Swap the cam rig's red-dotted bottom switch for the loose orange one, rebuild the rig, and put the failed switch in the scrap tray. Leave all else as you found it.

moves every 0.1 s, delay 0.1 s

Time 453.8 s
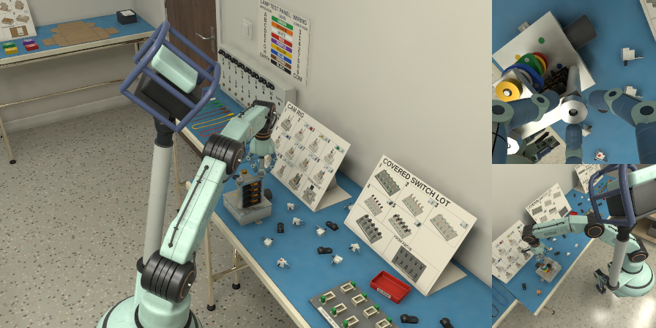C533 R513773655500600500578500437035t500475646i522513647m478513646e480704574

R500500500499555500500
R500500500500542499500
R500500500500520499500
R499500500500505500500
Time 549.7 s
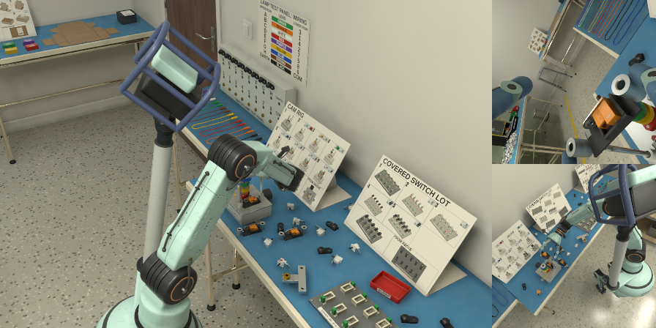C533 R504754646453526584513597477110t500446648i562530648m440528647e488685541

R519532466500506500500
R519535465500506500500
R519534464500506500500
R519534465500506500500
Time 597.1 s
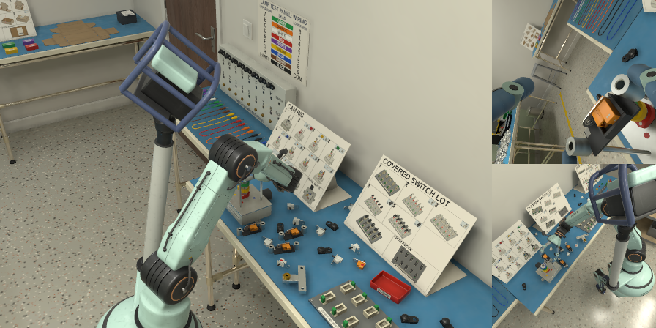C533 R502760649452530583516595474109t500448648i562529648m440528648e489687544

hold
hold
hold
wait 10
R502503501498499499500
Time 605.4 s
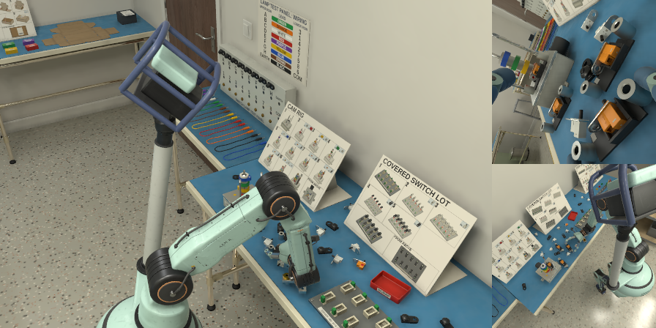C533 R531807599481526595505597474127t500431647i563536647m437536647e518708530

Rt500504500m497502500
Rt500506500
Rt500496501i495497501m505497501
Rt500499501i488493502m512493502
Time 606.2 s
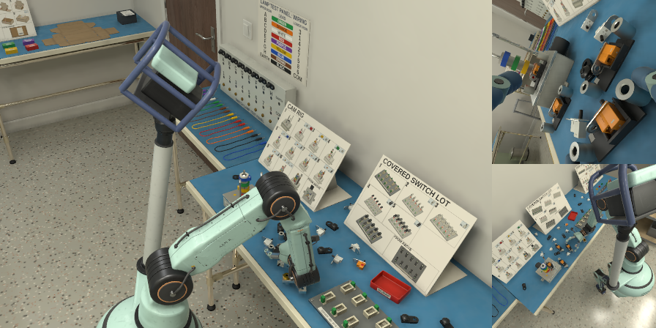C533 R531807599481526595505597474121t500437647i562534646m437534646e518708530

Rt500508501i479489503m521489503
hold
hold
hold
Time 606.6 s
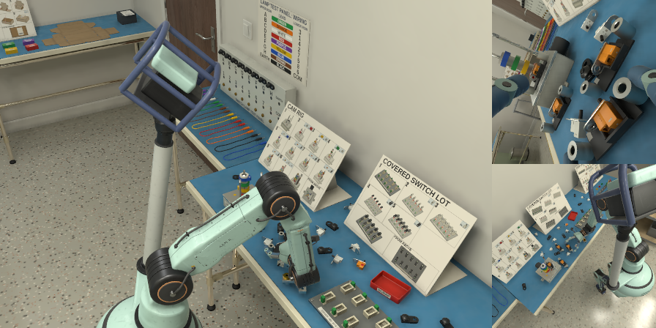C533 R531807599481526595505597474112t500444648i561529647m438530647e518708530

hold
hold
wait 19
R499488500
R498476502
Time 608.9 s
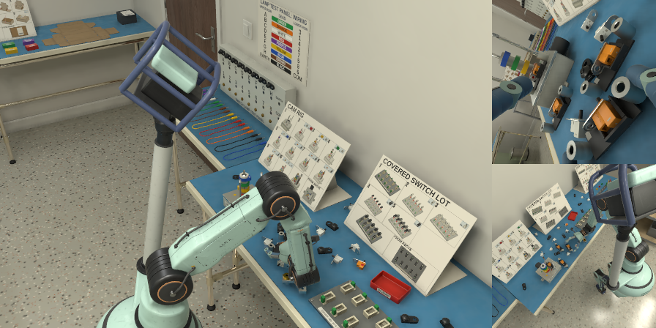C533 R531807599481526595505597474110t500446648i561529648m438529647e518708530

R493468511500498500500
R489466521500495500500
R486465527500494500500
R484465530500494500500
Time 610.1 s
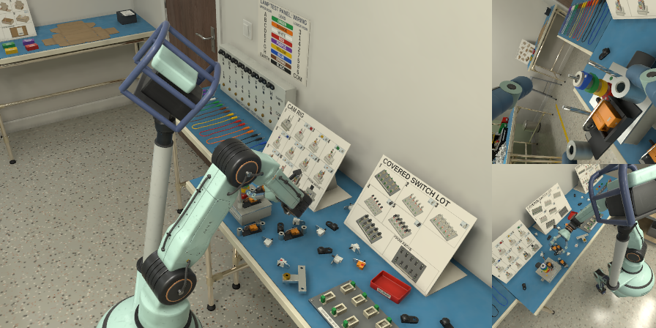C533 R513764631462529588512596474110t500446648i561528648m438529647e490685535

R482490534500494500500
R485502528500496500500
R489504520500497500500
R493503512500498500500
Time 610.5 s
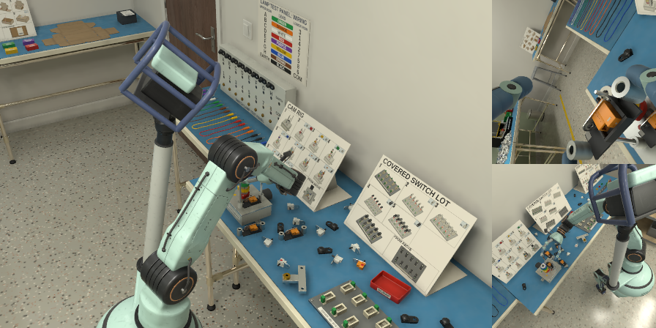C533 R505759645454530584514595474110t500446648i561528648m438529647e489686542

R496501507
R497501504
hold
R500500500500499500500
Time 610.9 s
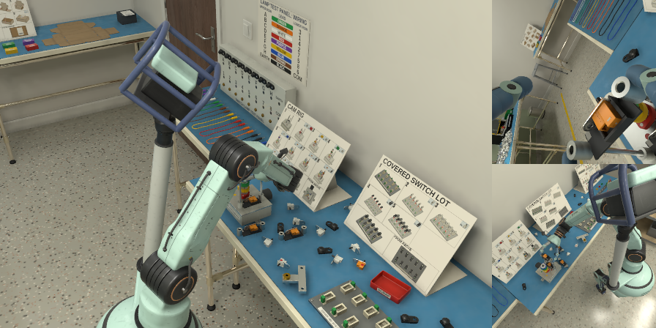C533 R502760649452530583515595474110t500446648i561528648m438529647e489687544

R500500500
R500500500500500500500
R500500500
hold
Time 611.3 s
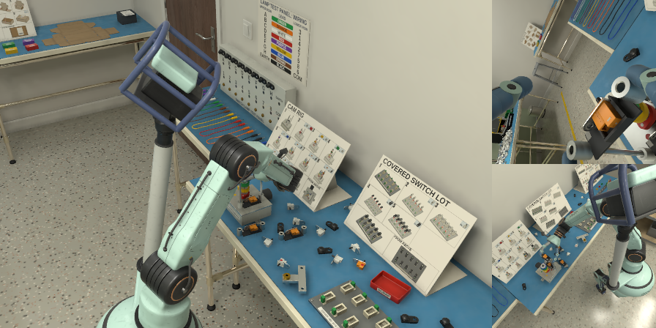C533 R502760649452530582515595474110t500446648i561528648m438529647e489688545

hold
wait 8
R500504502498500499500
R500508504496500498500
R500509503
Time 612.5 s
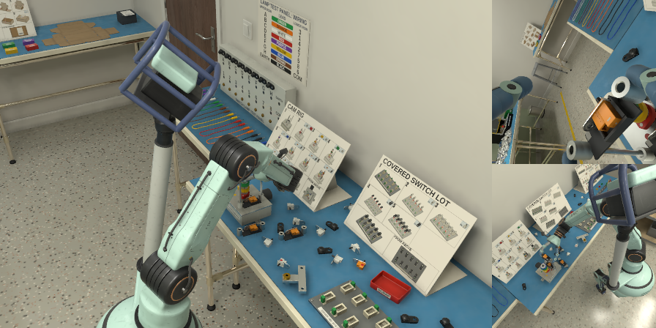C533 R502761650452531582515595473110t500446648i561528648m438529647e489688545

R500509501
R501506499499501500500
hold
R500500500500500500500
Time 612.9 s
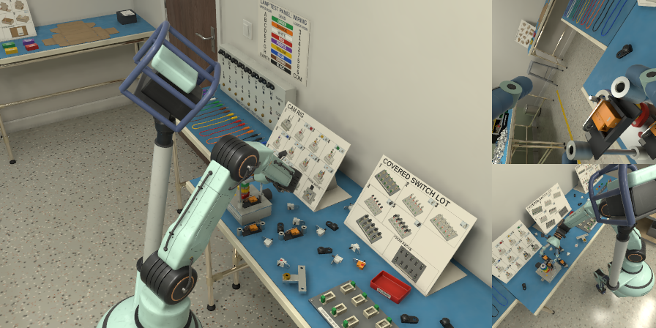C533 R502764650453534581516594470110t500446648i560528648m438529647e490689546

hold
hold
hold
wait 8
R501509499
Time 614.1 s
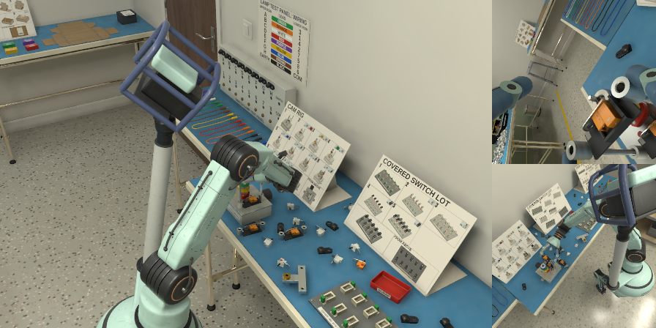C533 R502764650453534581516594470110t500446648i560528648m438529647e490689546

R501520498
R501528499
R501531499
R500532499
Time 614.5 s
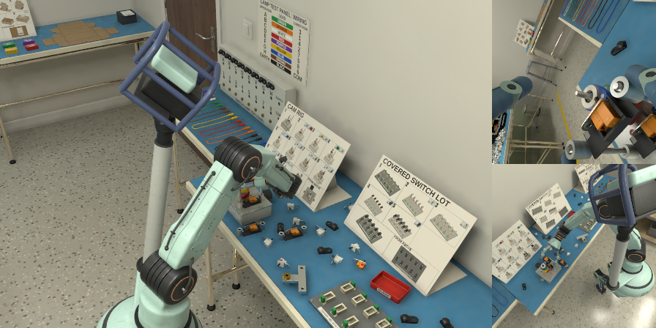C533 R502772650453534581516594470110t500446648i560528648m438528647e493692549

R500532499
R500527500
R500520501
R500510500
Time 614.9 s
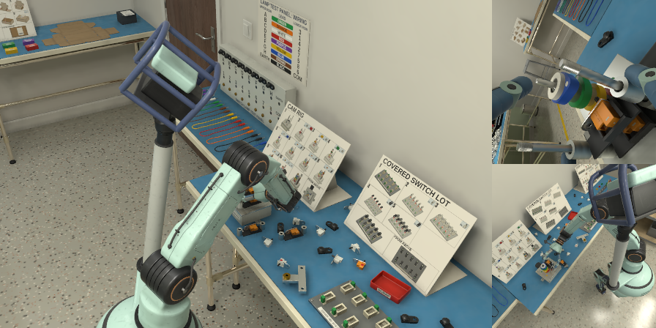C533 R502785650453534581516594471110t500446648i560527648m438528647e498699554

hold
hold
hold
hold
hold
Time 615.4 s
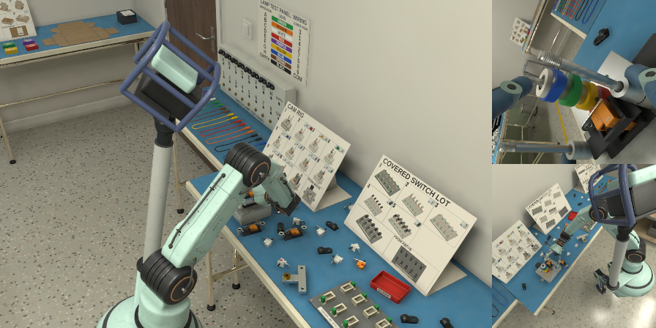C533 R502788650453534581516594470110t500446648i560527648m438528647e498700555

Ri482497501m519496502
Rt500493501i489500502m513500503
Rt500481501i501508502m500507502
Rt500475499i510513499m492511499
Rt500480498i511511498m490510498
Ri509508497m492508498
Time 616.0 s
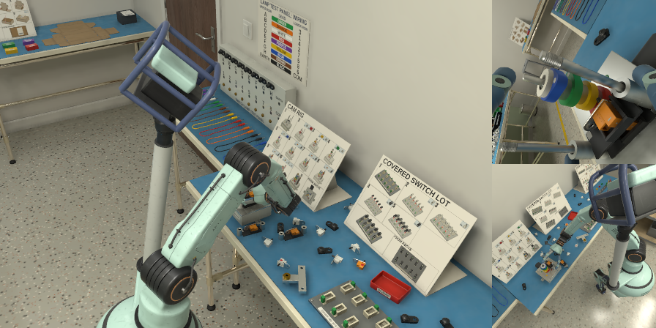C533 R502788650453534581516594470135t500425648i566537648m434536648e498700555

Rt500496499i504503499m497504499
Ri500501500m500501500
Rm501499500
hold
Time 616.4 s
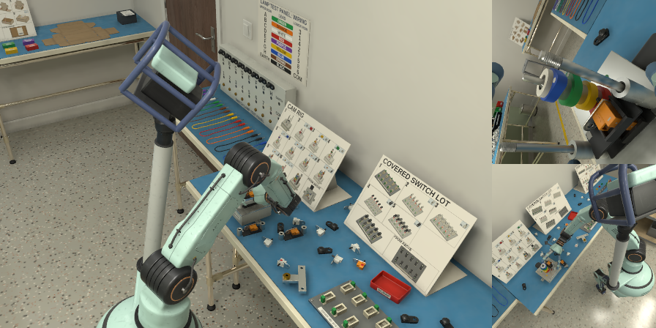C533 R502788650453534581516594470142t500418647i571541647m429541647e498700555

hold
R505490490503500501500
R511483480506500502500
R519487473506501503500
R526498472504502502500
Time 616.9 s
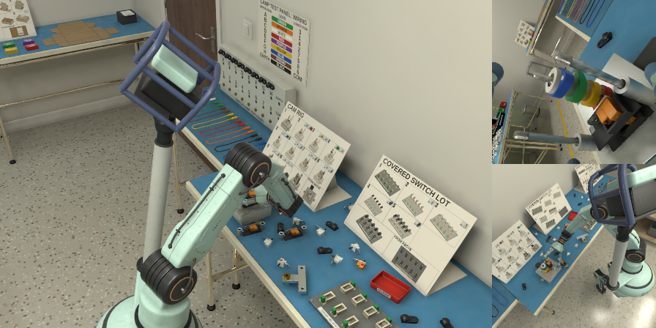C533 R505784646453530583515595474142t500418647i571541647m429541646e499698552

R532509472502503501500
R534516472501504501500
R535518471500505500500
R534519471500504500500
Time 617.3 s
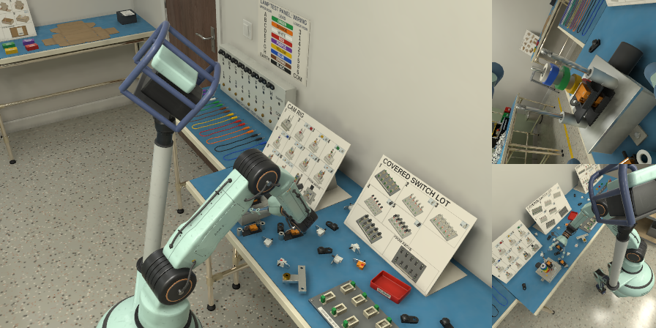C533 R518786633456525586512597478142t500418647i571541647m429541646e506701546

R534519471500504500500
R536519471500505500500
R535518472500504500500
R533517474500504500500
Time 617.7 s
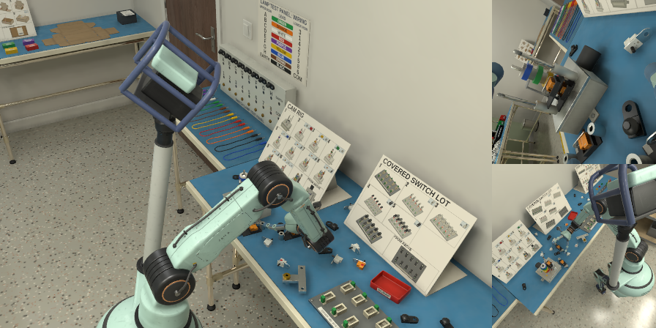C533 R533795620462525589510597477142t500418647i571541647m429541646e514707540

R519511484
R506504495
hold
hold
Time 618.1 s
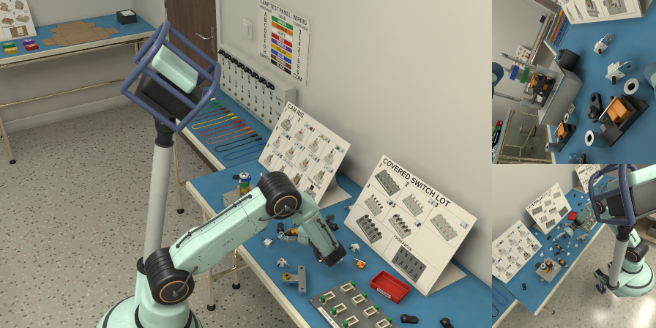C533 R542799613465525590509597477142t500418647i571541647m429541646e519712536

R499508504499500500500
R497515509499499500500
R496517511
R496514510
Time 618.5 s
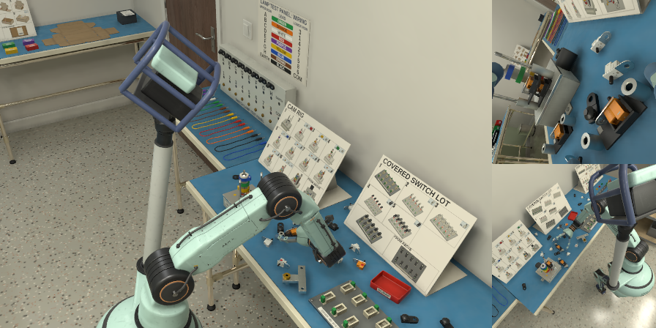C533 R542803615464526590510597476142t500418647i571541647m429541646e520715538

R497508506
hold
hold
hold
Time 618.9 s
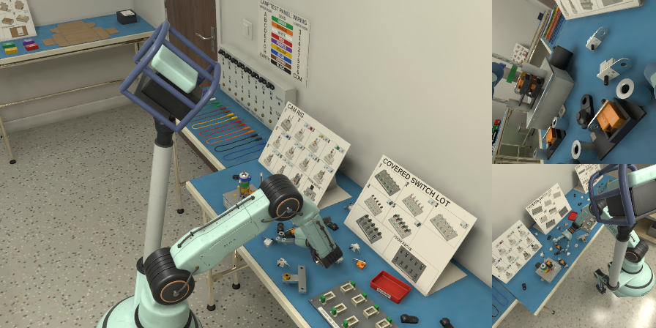C533 R541806618464526590510597476142t500418647i571541647m429541646e521718540

R500500501t500512500i490494500m511494500
R499500502
Rt500510500i491495500m510495500
Rt500507499i499499499m499501499
Rt500506499i502501500m498502500
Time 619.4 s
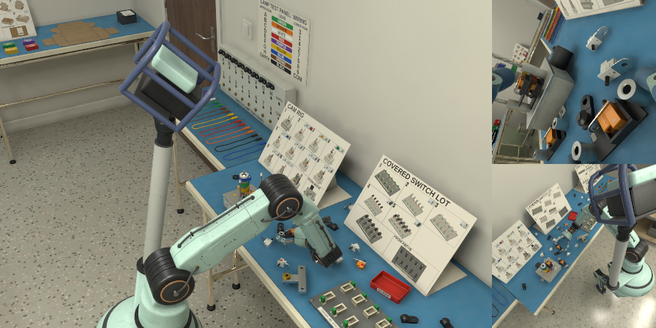C533 R540807618464526590510597476127t500430647i563536647m438536646e521717540

Rt500505499
Rt500506500
Rt500497501i493496501m507496501
Rt500498500i495498500m505497500
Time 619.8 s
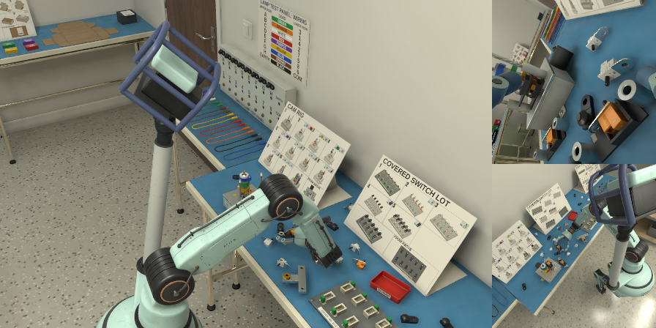C533 R540806618464526590510597476126t500437646i565537647m436538646e521717540

Rt500498500i490494500m507496501
Ri501501500m499501500
hold
Rt500501500
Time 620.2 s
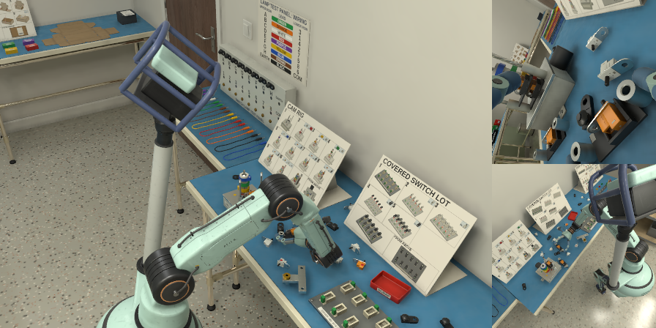C533 R540806618464526590510597476122t500435647i562534646m437535646e521717540

hold
Rt500499500i496498501m505497501
Rt500504501i488494502m512493502
Rt500510501i481489503m520489503
Rt500512501i480489502m521489502
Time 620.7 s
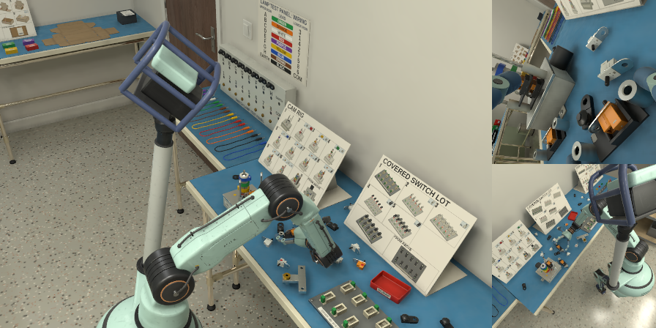C533 R540806618464526590510597476122t500436647i562535647m438535646e521717540

Ri480491502
Rm520494502
hold
hold
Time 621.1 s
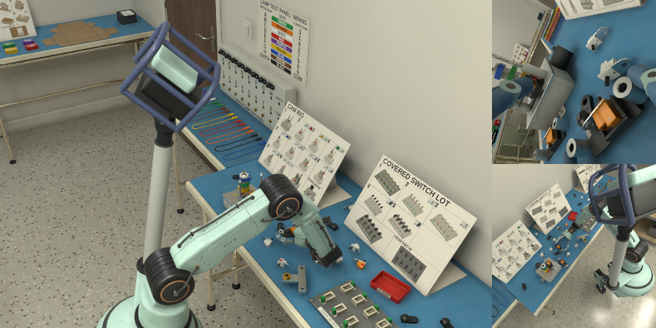C533 R540806618464526590510597476109t500447648i561529647m439529647e521717540

hold
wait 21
R500488501
R498474502500499500500
R491464507
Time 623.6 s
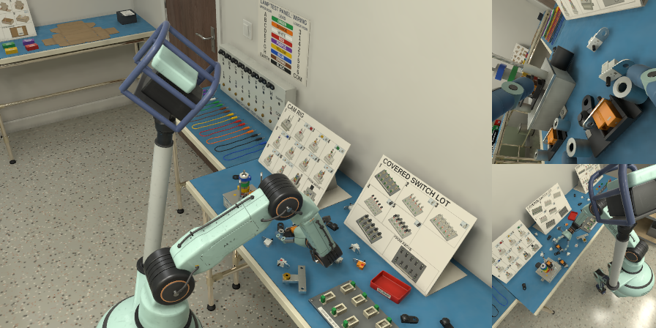C533 R540804619464526590510597476109t500448648i561529647m439528647e520716540

R483459514499498500500
R478457518499497500500
R477457519499497500500
R477456520499497499500
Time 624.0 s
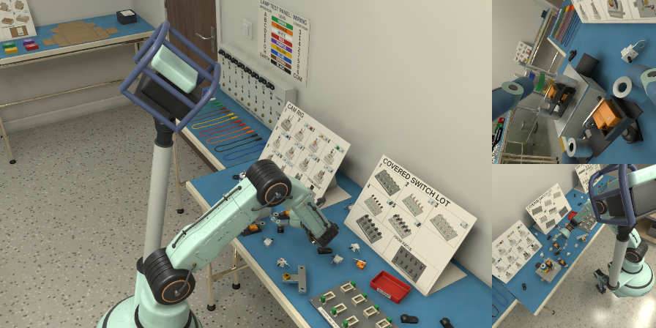C533 R534788624462527588510596475109t500448648i561529647m439528647e511703540

R477457519499497499500
R476458520500496500500
R474460522500496500500
R470468526499497500500
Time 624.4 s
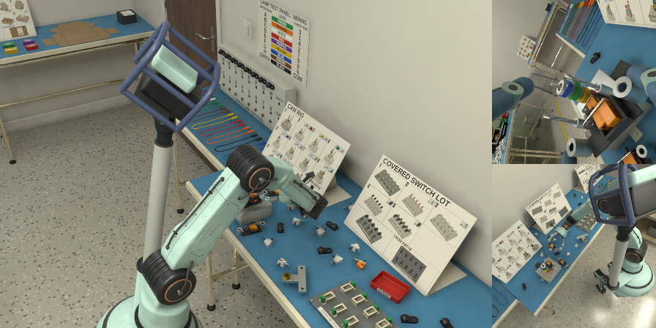C533 R523769632458529586513596474109t500448648i561529647m439528647e499692539

R466477529499497500500
R467491527500497500500
R473501522500497500500
R481504516
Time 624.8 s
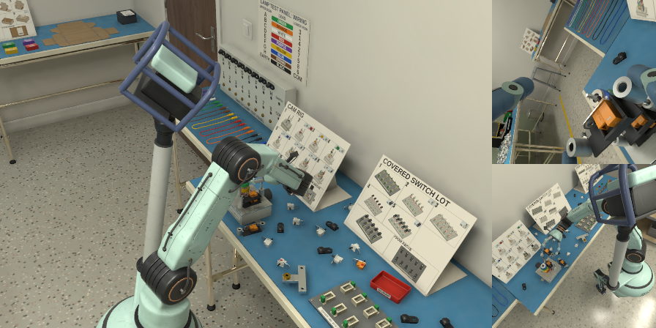C533 R509759644454530584514595473109t500448648i561529647m439528647e491687542

R488504510
R492502505
R496501503500500499500
hold
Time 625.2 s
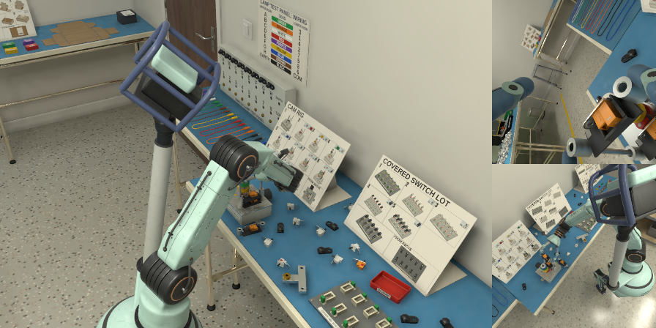C533 R503760649453530583514595474109t500448648i561529647m439528647e489688544

hold
hold
hold
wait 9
R499503501498497500500
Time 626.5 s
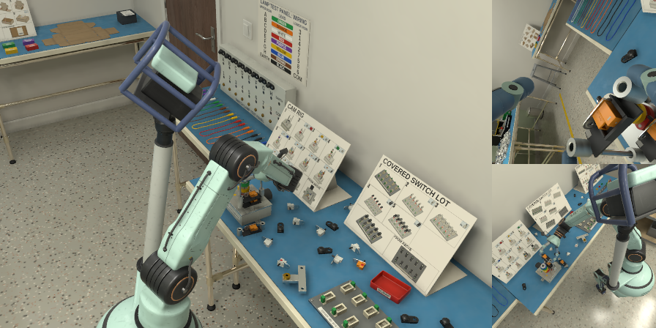C533 R502760650453531583515595474109t500448648i561529647m439528647e489688545

R499507501497495499500
R500508501498496499500
R500508500499499499500
hold
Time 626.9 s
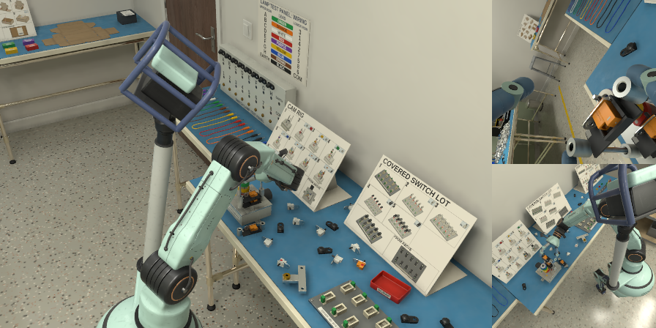C533 R502763650449533579518594472109t500448648i561529647m439528647e491689546

R500501500500500500500
hold
hold
hold
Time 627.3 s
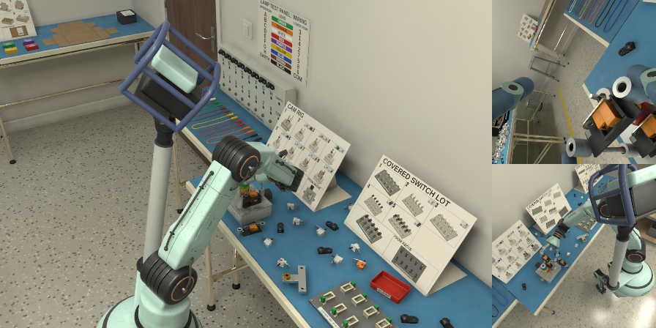C533 R502764650449534579518594471109t500448648i561529647m439528647e491690547

hold
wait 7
R500510499
R501521498
R501529498
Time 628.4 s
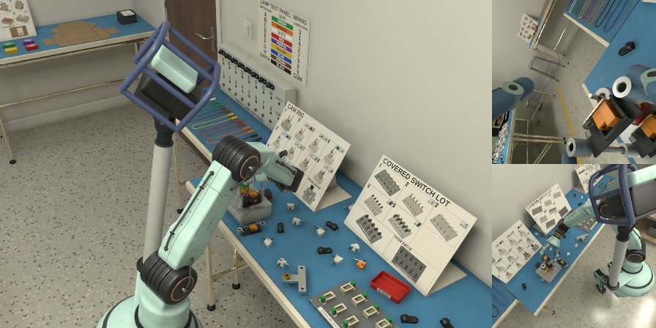C533 R502766650449534579518594471109t500448648i561529647m439528647e491690547

R500532499
R500528500
R500520500
R499511500
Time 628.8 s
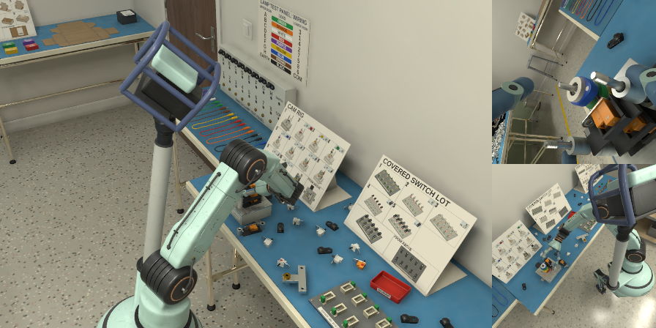C533 R502778649449533579518594472108t500448648i561528648m440528648e496696552

hold
hold
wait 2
Rt500498501i484495502m516495502
Rt500488501i494501502m505501502
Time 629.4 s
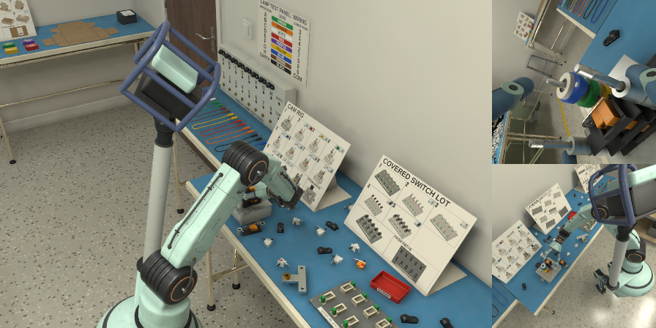C533 R502781649449534579518594471108t500448648i561528648m440528648e497697553

Rt500476500i507508501m493508501
Rt500474498i511511499m488511499
Ri511511498m489511498
Ri505507498m495507498
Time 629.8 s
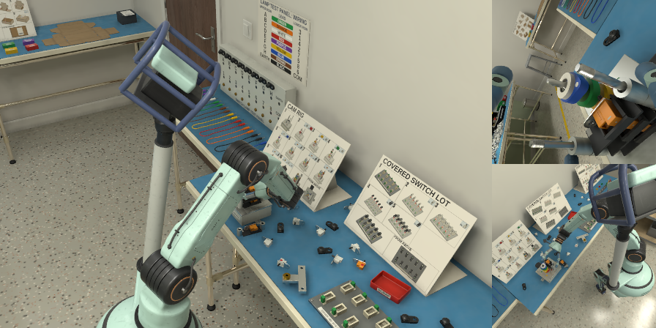C533 R502781649449534579518594471140t500422648i569536648m431537648e497697553

Ri501503499m500503499
Ri499501500
hold
hold
hold
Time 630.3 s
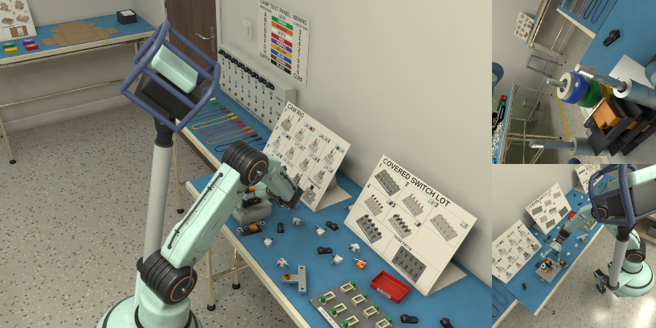C533 R502781649449534579518594471142t500418647i571541647m429541647e497697553

hold
R506490489503502502500
R511483477506504503500
R508497468505505503500
R503518464503506502500
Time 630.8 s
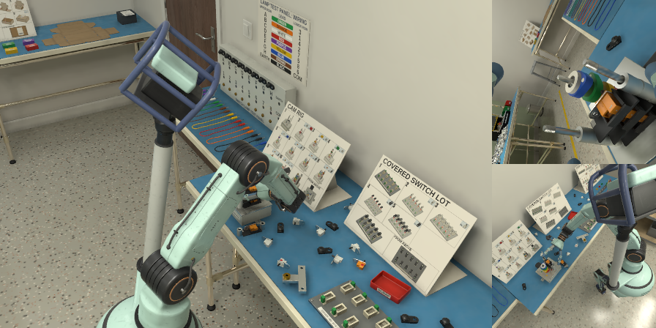C533 R505777643452528583514596476142t500418647i571541647m429541647e497695549

R499533463502507501500
R497538463500507500500
R496540462499507500500
R496537466500506500500
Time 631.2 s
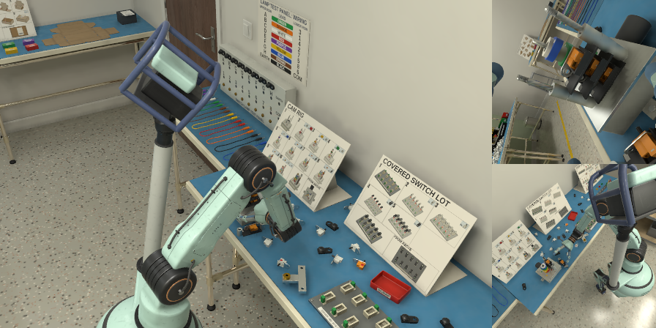C533 R505791627461526588510597476142t500418647i571541647m429541647e502696544

R498524479500504500500
hold
R499501500
hold
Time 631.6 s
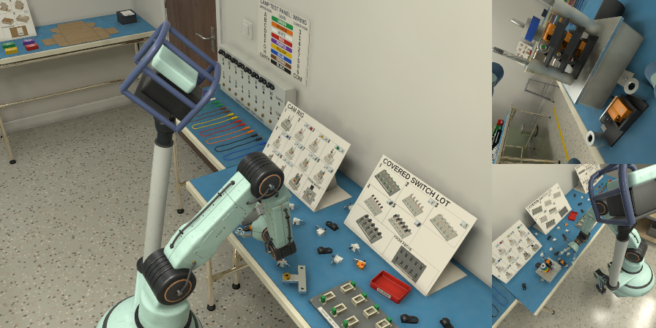C533 R504799619465525590509597476142t500418647i571541647m429541647e507701543

R500501501
R498508505500499500500
R496515509500498500500
R496517511
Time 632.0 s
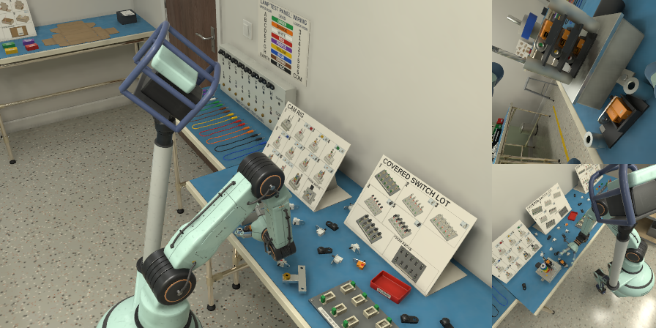C533 R503802621464526590509597476142t500418647i571541647m429541647e507702544

R497514510499499500500
R498508506
hold
hold
